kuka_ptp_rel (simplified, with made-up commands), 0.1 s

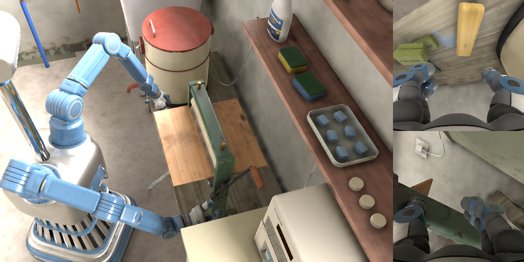R joints 4 94 0 54 137 61 -20, 734 13 688, 83 54 11, 31 -29 -90, 61, tips 0 -67 118, 10 13 113, -15 21 117. L joints 79 51 20 99 -62 -2 -91, 336 577 578, 46 10 -88, -21 98 0, 73, tips 0 49 116, 15 -47 118, -16 -47 117. Torso joints 26. Camera 784 -669 2163, -13 58 -80, 97 26 3

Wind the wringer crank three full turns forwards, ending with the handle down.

R: PTP_REL {A1 -0.88, A2 -4.70, A3 -1.11, A4 6.86, A5 1.48, A6 1.78, A7 -0.85}
R: GRIP(65.9)
L: PTP_REL {A1 0.24, A2 -0.18, A3 0.46, A4 0.07, A5 -0.12, A6 0.41, A7 0.07}
L: GRIP(73.8)
SET_torso({t1 -2.4})
